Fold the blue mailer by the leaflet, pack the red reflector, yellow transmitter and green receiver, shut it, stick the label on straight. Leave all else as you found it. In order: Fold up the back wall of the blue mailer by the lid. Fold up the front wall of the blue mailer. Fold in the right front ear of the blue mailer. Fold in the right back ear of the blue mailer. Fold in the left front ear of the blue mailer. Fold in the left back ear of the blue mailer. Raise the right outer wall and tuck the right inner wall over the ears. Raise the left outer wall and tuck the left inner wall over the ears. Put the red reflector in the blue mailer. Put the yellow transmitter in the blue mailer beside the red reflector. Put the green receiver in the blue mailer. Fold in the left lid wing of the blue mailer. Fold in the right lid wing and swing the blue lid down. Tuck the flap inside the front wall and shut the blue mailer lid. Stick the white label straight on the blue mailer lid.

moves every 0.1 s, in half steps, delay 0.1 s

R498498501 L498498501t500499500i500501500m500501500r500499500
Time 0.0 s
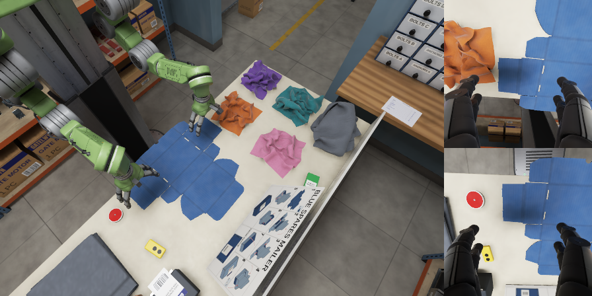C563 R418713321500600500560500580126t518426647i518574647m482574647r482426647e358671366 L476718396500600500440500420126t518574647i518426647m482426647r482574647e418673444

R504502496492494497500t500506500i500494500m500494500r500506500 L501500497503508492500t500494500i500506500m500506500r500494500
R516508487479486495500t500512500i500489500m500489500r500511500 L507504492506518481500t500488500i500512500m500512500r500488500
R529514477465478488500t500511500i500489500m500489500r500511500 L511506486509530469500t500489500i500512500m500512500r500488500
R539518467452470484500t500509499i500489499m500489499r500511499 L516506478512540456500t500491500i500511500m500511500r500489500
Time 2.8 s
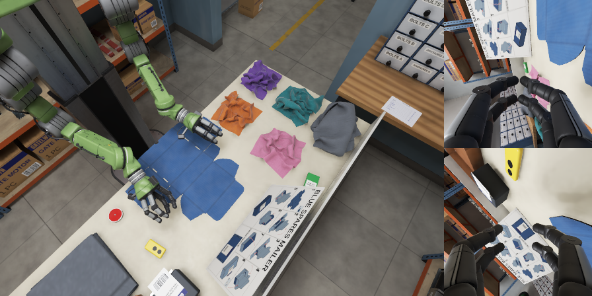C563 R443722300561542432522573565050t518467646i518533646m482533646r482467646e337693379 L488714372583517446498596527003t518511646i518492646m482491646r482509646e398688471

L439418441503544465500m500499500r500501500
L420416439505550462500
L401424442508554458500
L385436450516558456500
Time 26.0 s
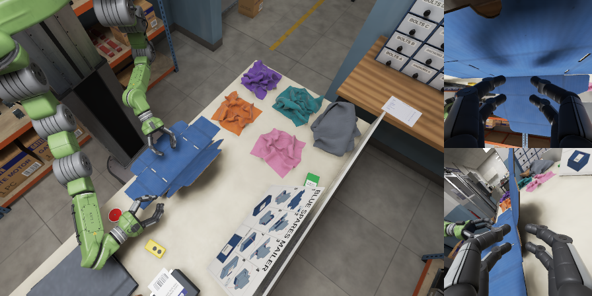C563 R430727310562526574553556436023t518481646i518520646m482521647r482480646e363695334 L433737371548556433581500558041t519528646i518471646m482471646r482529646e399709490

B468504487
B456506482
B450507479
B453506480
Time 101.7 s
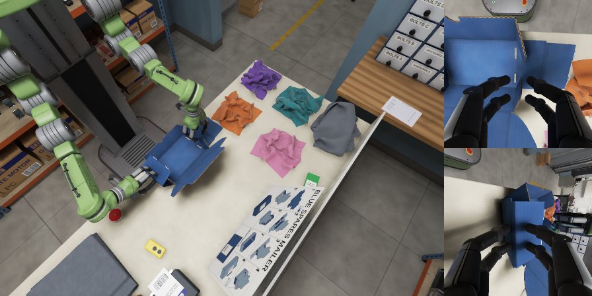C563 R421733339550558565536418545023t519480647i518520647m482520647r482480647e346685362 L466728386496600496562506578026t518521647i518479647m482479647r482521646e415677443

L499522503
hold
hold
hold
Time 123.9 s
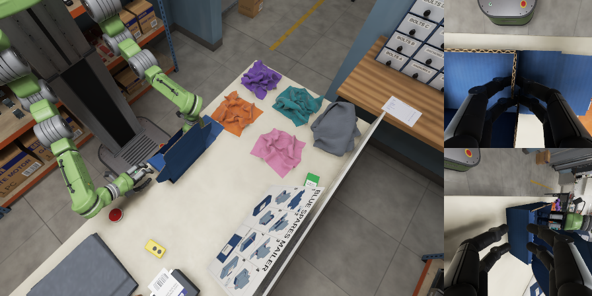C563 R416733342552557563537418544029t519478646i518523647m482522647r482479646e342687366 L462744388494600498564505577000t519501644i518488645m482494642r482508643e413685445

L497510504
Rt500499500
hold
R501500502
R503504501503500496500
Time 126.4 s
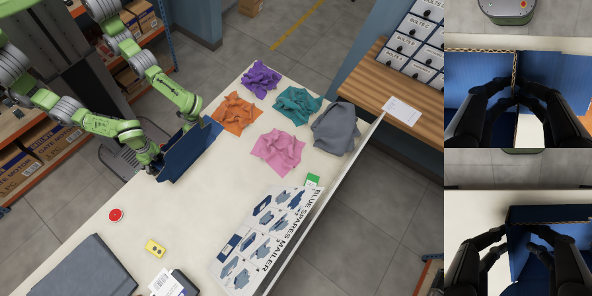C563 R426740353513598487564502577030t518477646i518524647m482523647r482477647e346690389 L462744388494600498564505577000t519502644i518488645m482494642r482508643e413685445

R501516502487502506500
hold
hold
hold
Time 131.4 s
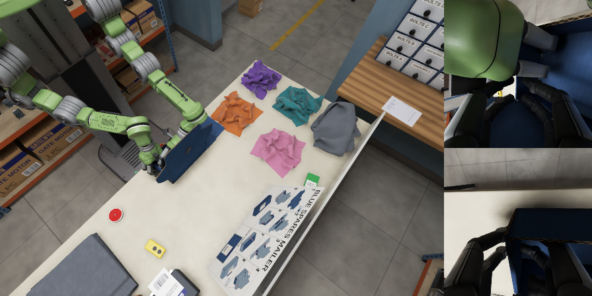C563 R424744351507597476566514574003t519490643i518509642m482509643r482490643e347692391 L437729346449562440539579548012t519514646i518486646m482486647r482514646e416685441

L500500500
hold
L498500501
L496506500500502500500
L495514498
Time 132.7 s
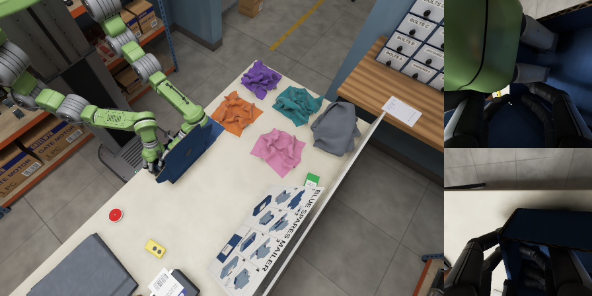C563 R424744351499594467564526572003t519490643i518509642m482508642r482489644e351692392 L437734346449560439540580545018t519514646i518480648m482480647r482514646e417687440

R498512501499498503500 Li500511498m500510498
Rm500476487r500532479 Li500512498m500511498
Rt499517490i500481491m500480489r500528482 Li500513498m500512498
Rt499513493i500487496m500486494r500523487 Li500514497
R498514501t500510495i500492498m500490496r500519490 Li500515497m500513497
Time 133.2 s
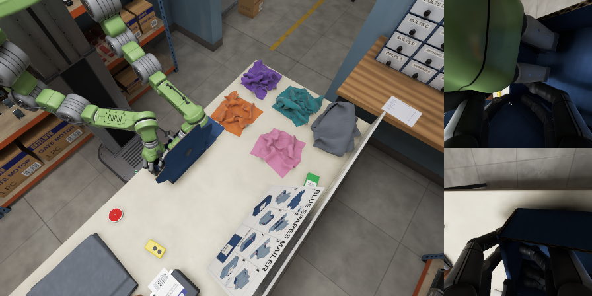C563 R424744351499594466564526572004t519490643i518509642m482508642r482489644e351692392 L437733346449560439540580545017t519514646i518481648m482481648r482514646e417687440

Rt500508496i500495500m500493498r500517492 Li500515496m500513496
Rt500507497i500497500m500495499r500515493 L494524501i500515496m500514496
Rt500505498i500498500m500496499r500513494 L494524501i500515496
Ri500498500m500496499r500512495 Lm500514496
R498514501t500504498i500499500m500497499r500511495 Li500516495
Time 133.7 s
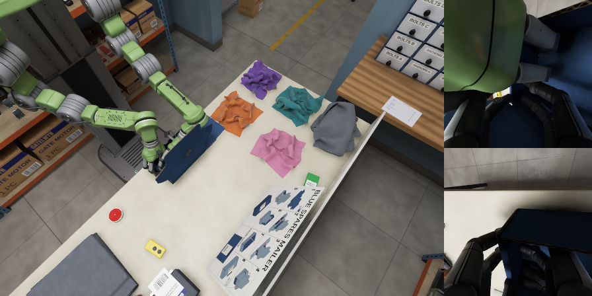C563 R424744351499594466564527572006t518489643i518511644m482510644r482488644e351692392 L437733346449560439539580545015t519514646i518483647m482484647r482514646e417687440

Lm500514496
Rt500503498m500498499 Li500516495m500514496
Rm500498500 Li500516495m500514496
Rt500503499r500510496 Li500516495m500514496
hold
Rt500502499i500498500r500509496 Li500516494
L495518503i500517494m500514495
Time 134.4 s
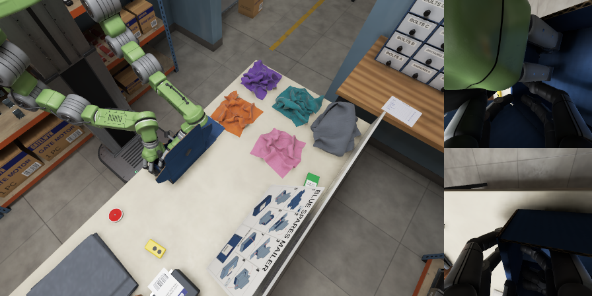C563 R424745351499594466564527572007t518489643i518512644m482511644r482488643e351692392 L436733346449560438539580545013t519514646i518485647m482485647r482514646e417687440

L496510502
R498506501505504497500 L500500504502500499500m500514495
R497502499510506493500 L505490511
R496502497509504491500r500508497 L519476529506500495500m500510496
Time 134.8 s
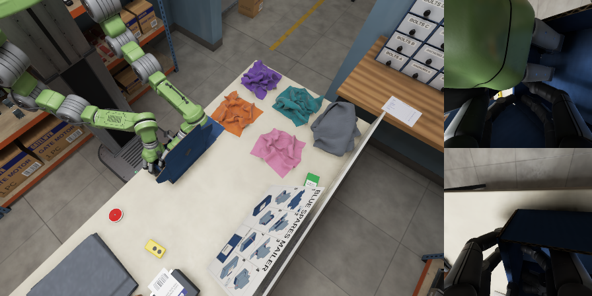C563 R424745351500595468566524571007t518489643i518513644m482511644r482489643e351692392 L436732346449560439539580545008t519514646i518490646m482491645r482514646e416687440

R495502498509500491500m500496498 L532460546514500488500i500501499m500498500
R489502492506498495500t500502500m500495498 L539458559528502479500i500490503m500490503
R481502485m500494498r500506498 L542466566537502470500i500487504m500489504
R478502478i500497499 L545474571541500466500m500492503
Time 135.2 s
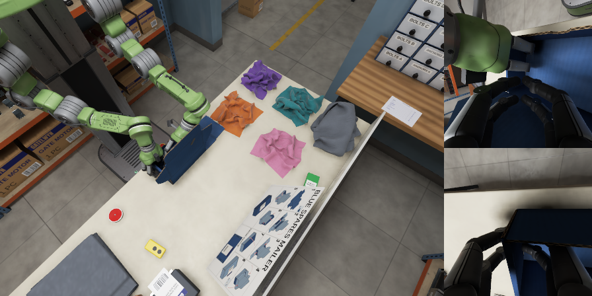C563 R423745349505596473567517572007t518490643i518513645m482513644r482490643e348692392 L444725357456574449548568556004t519514646i518494644m482492644r482514646e417683443

R477502476502500499500i500496498r500505498 L545480576543500465500
R476502474 L549486585539500467500
R477502476 L550492591535500471500m500499500
R478502478500500500500 L540498580527500478500
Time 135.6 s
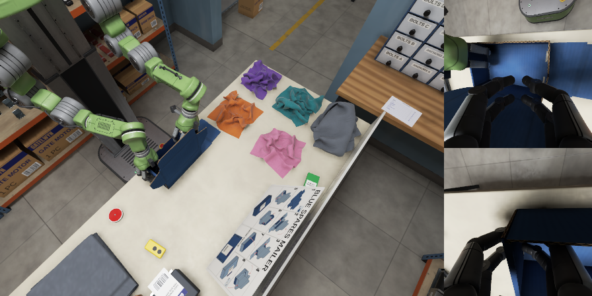C563 R419745344505597474567516573007t518490643i518513644m482513645r482491643e345693391 L455722375477593472560536571011t519514646i518487646m482487647r482514646e415676445

R480502483i500497499 L530500559521500483500
R487502488r500504499 L514500533
L504500512505500497500
Rm500493497
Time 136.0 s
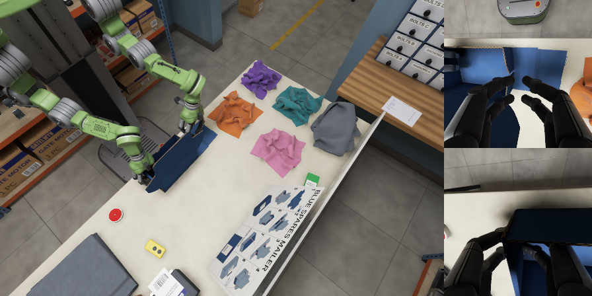C563 R416745341505597474567516573007t518490643i518513644m482513645r482490643e343693390 L461722386486598483563522574011t519514646i518487646m482486646r482514646e414675448

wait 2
L498498501
hold
L496498502
hold
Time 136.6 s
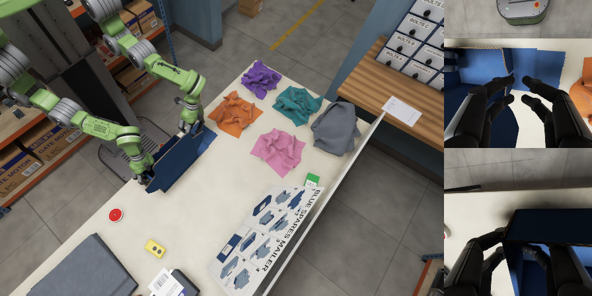C563 R416745341505597474567516573007t518490643i518513644m482512644r482490643e343693390 L461722385486598484563521575011t519514646i518487646m482486646r482514646e414675447

hold
L497498499
hold
Rt500501500i500498499m500497499r500502499 L500510504494500505500t500506500i500493500m500493500r500506500
R498500501500498500500t500501500i500500501m500499500r500501500 L506532513482500513500t500509500i500490500m500491500r500509500
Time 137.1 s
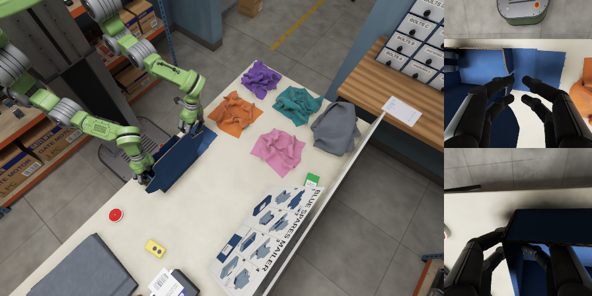C563 R416745341505597474567516573007t518490643i518513644m482512644r482490643e343693390 L461722385486598484563521575011t519514646i518487646m482486646r482514646e414675447

R498500501502496499500t500499500i500501500m500501500r500499500 L509554518471500523500
R500498500505496497500t500498500i500502500m500502500r500498500 L510568520465498529500
R499496498508498494500t500497500i500502500m500502500r500498500 L507566514469498527500m500498500
R497492499513498491500t500497500i500503500m500503500r500497500 L500556504476498519500
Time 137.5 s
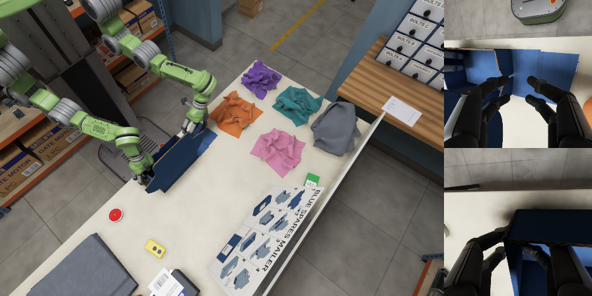C563 R416745341507597476565514575009t518488644i518514645m482513644r482488643e343693390 L462733388471590466558544569029t519523646i518477646m482478647r482522646e417682453

R499478498515498495500t500497500i500503500m500503500r500497500 L495538498485498510500
R505456493516498501500t500496501i500504501m500504501r500496501 L496516500
R510438488518498509500t500495502i500504501m500505501r500494502
R515428486520500512500t500494502i500504501m500505501r500494502 L498500501
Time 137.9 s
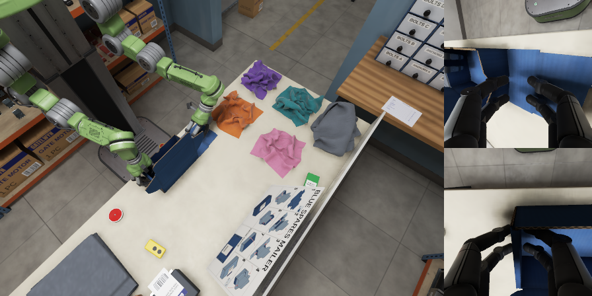C563 R416740340510599487564504576017t518485644i518517645m482517645r482485644e344690387 L462741388463582456552558563030t519523646i518477646m482477647r482523646e419686456

R515436486515500512500i500504501m500504501r500495502
R511456486512500510500t500497501r500496501
R505474488508500507500
Rm500501501
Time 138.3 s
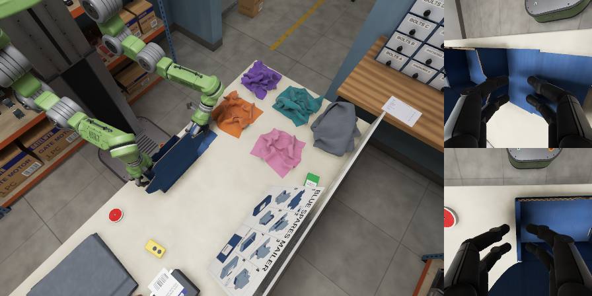C563 R419727337501600499564500577027t518479646i518522646m482522646r482479646e354678379 L462741388464582456552557563030t519523646i518477646m482477647r482523646e419686456

hold
hold
hold
Rt500504500i500496500m500495500r500504500
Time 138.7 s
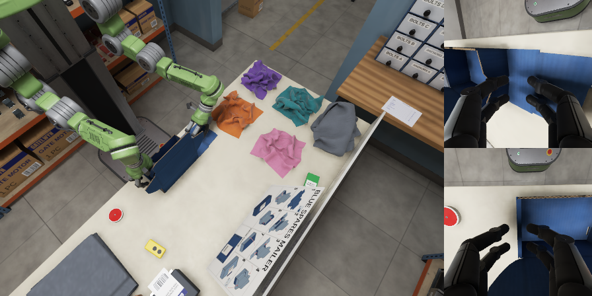C563 R419726336500600500564500577028t518478646i518522646m482523647r482478646e355677378 L462741388464582456552557563030t519523646i518477646m482477647r482523646e419686456

R500502500
Rt500504500i500496500m500495499
R498502501t500504500i500496500m500495499r500504500 L496498500
R498504501t500504500i500496500m500495500r500504500 L490498494
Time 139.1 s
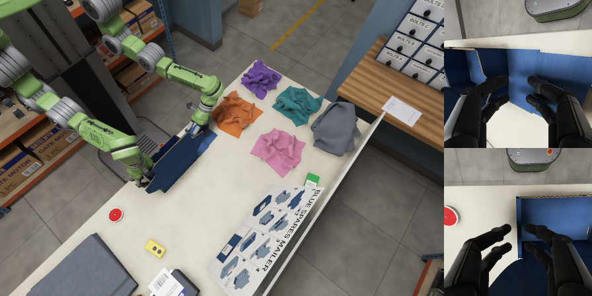C563 R420727336500600500564500577021t518482646i518519646m482518647r482481646e356677378 L462741388464582456552557563030t519523646i518477646m482477647r482523646e419686456

R496506502t500504500i500496500 L486498485
R498506501t500504500i500496500m500496500r500504500 L480500479
R498508501t500504500i500496500m500495500r500504500 L479500477
R498510501t500504500i500496500m500495500 L480500479
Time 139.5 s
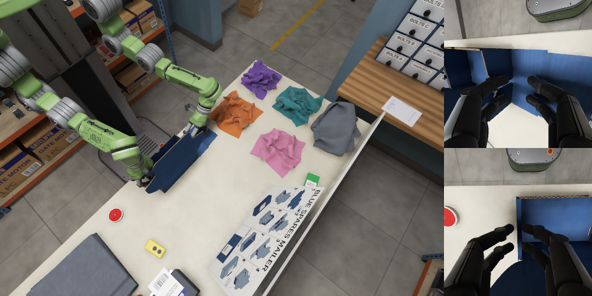C563 R420728336500600500564500577012t519487646i518514646m482514647r482485646e356677378 L460741385464582456552557563030t519523646i518477646m482477647r482523646e417687455

R498514501t500504500i500496500m500496500r500504500 L484498486
R498516501t500504500i500496500m500495500r500504500 L505492511498500501500
R496516502t500499500i500496500m500495500r500504500 L530486537497500504500
R496516502i500496500m500499500r500498500 L550482560496500504500
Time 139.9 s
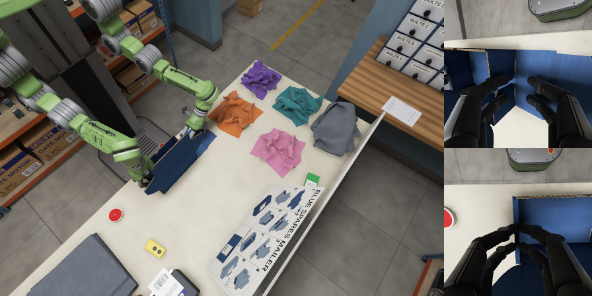C563 R420730336500600500564500577001t519492646i518510646m482509647r482490646e355679378 L458741383464582456552557563030t519523646i518477646m482477646r482523646e417687454

R496514500t500499501i500499500m500498499r500501500 L563484576494500505500
R495514498t500505499i500493497m500491496r500508497 L568490582494502505500
R495514498r500509497 L563498576494502505500
Ri500492496 L541516551
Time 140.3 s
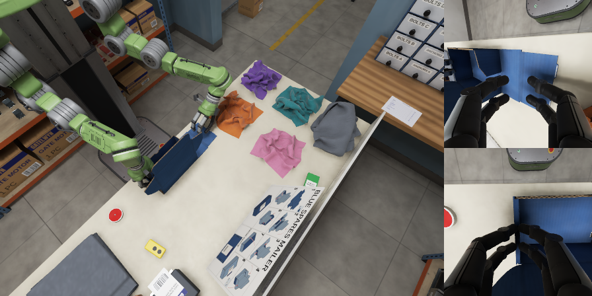C563 R419730336500600500564500577000t519493645i518508647m482508647r482491646e355679378 L471738398460578452550562560030t519523646i518477646m482477646r482523646e425683459

L518532522498500501500
R493514499 L504526504
L499508498
hold
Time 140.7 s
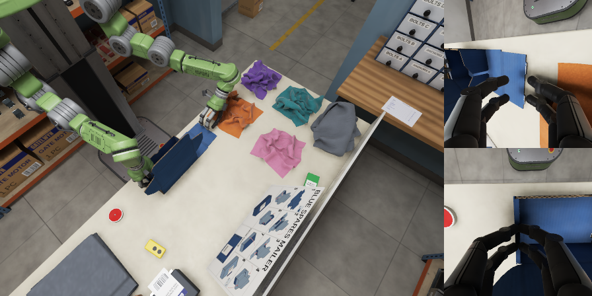C563 R419730336500600500564500577000t519495645i518508646m482508647r482492645e355679378 L477742406458576450549565558030t519523646i518477646m482477646r482523646e430684461

hold
hold
hold
hold
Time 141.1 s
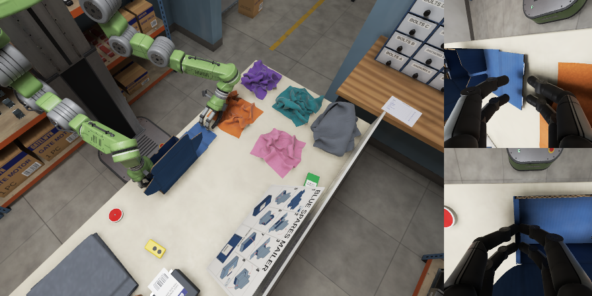C563 R419730335500600500564500577000t519495645i518508646m482508647r482492645e355679378 L477742405459576450549565558030t519523646i518477646m482477646r482523646e430684461

L498500496
hold
hold
hold
R493516499 L495500494e497506499
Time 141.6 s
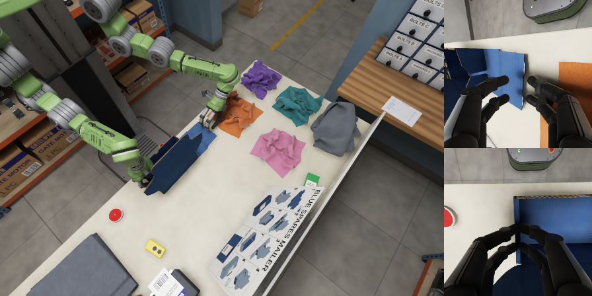C563 R419730335500600500564500577000t519495645i518508646m482508647r482492645e355679378 L477743405459576450549564558030t519523646i518477646m482477646r482523646e430684461

R492516497 L490500489500498500500e494510496
R491518496
R490520494
L499498498
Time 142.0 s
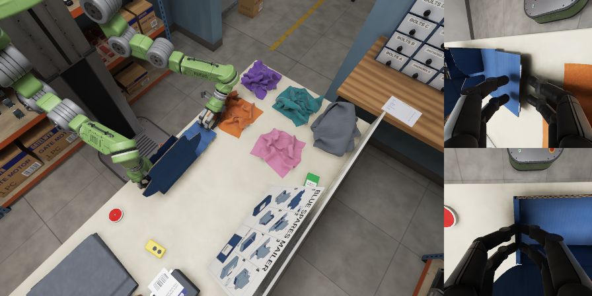C563 R419731335500600500564500577000t519495645i518508646m482507646r482492645e355680377 L475743404459576450549565559030t519523646i518477646m482477646r482523646e429686461

hold
hold
L479500490
L460502482499500503500
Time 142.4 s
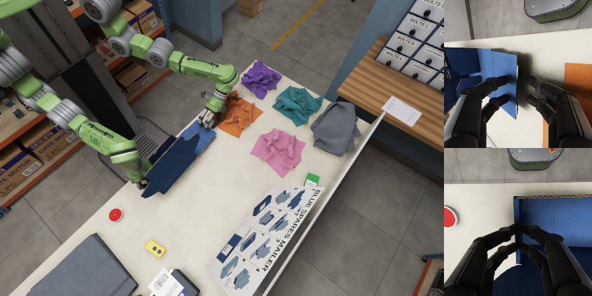C563 R418731334500600500564500577000t519495645i518507646m482507646r482492645e355680377 L475743404459576450549565559030t519523646i518477646m482477647r482523646e429686461

R497518504 L454500480497500504500
R501518506 L461496484496500504500
R504518509 L473488491495500503500
R504520509 L486480498495500503500
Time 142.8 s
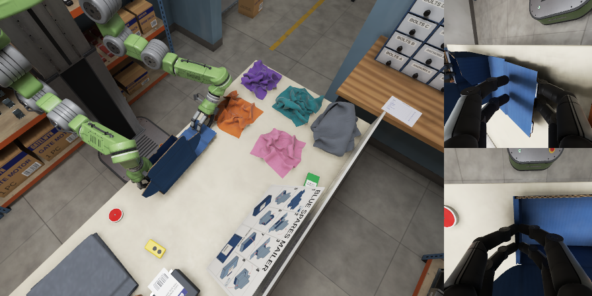C563 R419730335500600500564500577000t519495645i518507646m482507646r482492645e355679377 L466742400458574448547567557030t519523646i518477646m482477647r482523646e422688461

R502520508 L493466499494500505500
R501520506 L496454496491502509500
L487440482485502514500
L476432470481500516500
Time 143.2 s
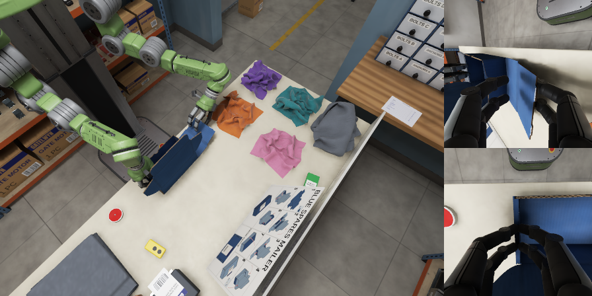C563 R419730336500600499564501577000t519494645i518507646m482507646r482492645e356679377 L464734399454569444544573553031t519523646i518477646m482477647r482523646e421685462

Rt500503499i500492497m500490496r500508497 L467434461479500517500t499499500r500499500
L464442455479500520500
L460454451475500522500
Rt500504498i500491496m500490495r500509496 L459464449471500523500
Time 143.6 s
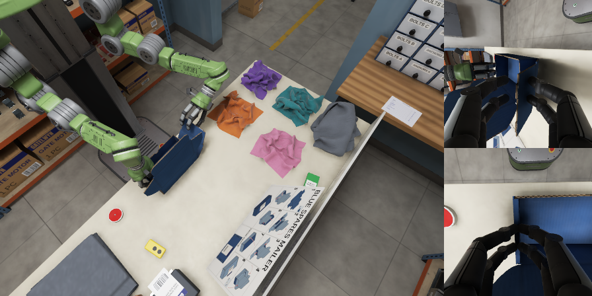C563 R420730336500600499564501577000t519494645i518507646m482506646r482491645e356679377 L457719390446552434533585541031t518524647i518477646m482477647r482524647e420681462

Rt500505498i500490495m500489495r500511496 L464480455471500526500t500499500
Rt500503499i500494497m500492497r500507498 L471494465469500527500
L483512479468500525500r500498500
Rt500504499i500492497m500491497r500509497 L494528492471500523500
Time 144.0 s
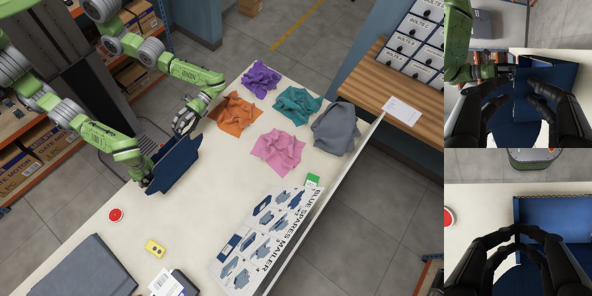C563 R420730336500600499564500577000t519494644i518507645m482505645r482491645e356679378 L449715382438525425516597520030t518523646i518477646m482477647r482524647e419683460

Rt500505498i500490495m500490495r500510496 L500538500483500515500
Rt500506498i500489495m500489495r500511496 L504544503495500503500t501501500
Rt500507498i500488495m500487494r500513495 L504546504508500494500
Rt500508497i500487494m500486493r500514494 L502546504518500487500t501503501r500502501
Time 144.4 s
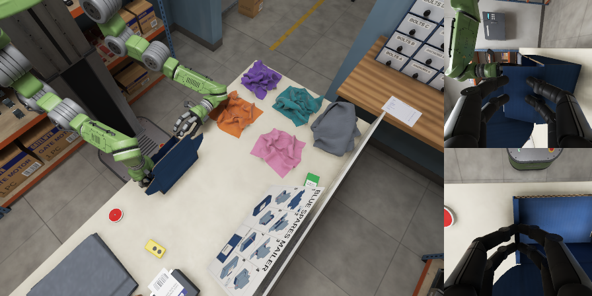C563 R420730336500600499564500577000t519494645i518506645m482505645r482491645e356679378 L450723382437513424508599510028t518520646i518477646m482477647r482520646e424688459

Rt500509496i500486493m500485492r500515493 L497534499525500478500t500504501r500504501
Ri500485493m500484492r500516493 L492520493533500472500
Rt500510496i500483492m500482491r500518492 L490506489541500466500t499500500
Rt500511495i500482491m500481490r500519491 L489500488545500464500t500499500
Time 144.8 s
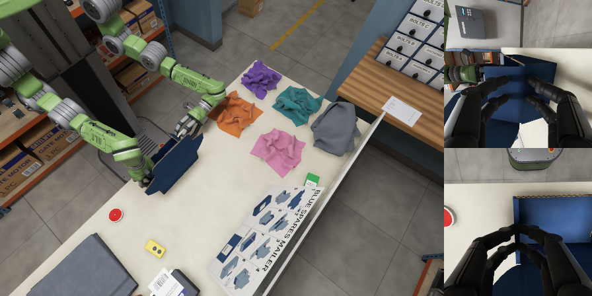C563 R420730336500600499564500577000t519494645i518506645m482505645r482492645e356679378 L450730382441538429524593529031t519524647i518477646m482475647r482523647e421689459

Rt500512494i500481490m500480489r500520490 L488500486545500464500m500503500
Rt500513494i500480489m500479488r500521489 L489502488541500466500i500500501
Rt500514493i500479488m500478487r500522488 L494500492527500478500i500500501m500503500
Ri500478487m500476486r500523487 Lm500503500
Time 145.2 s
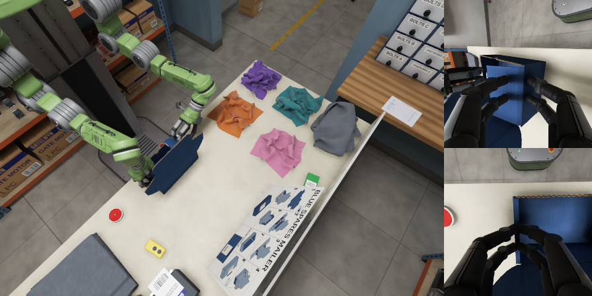C563 R420730336500600499564500577000t519494645i518506645m482505645r482492645e356679377 L448730380455570445545572553030t519523647i518477646m482476647r482523647e413685457

Rt500515492i500477487r500525487 Lm500503500
Rt500516492i500476486m500474485r500526486
Rt500517491i500475485m500473484r500527485 L499504498504500496500
Ri500474484m500472483r500528484 L494506492518498478500m500503499
